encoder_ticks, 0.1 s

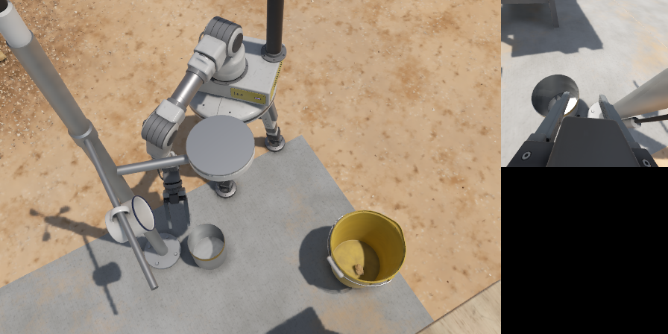R joints 14 92 -11 100 -38 -62 0, 475 -75 276, 66 28 -70, 40 -91 2, 57. Torso joints 12. Camera 958 376 1936, -42 -14 -90, -27 96 -2
2202,3097,1927,3186,1618,1344,2046,57,12

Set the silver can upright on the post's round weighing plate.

2194,3152,1946,3104,1629,1381,2059,57,12
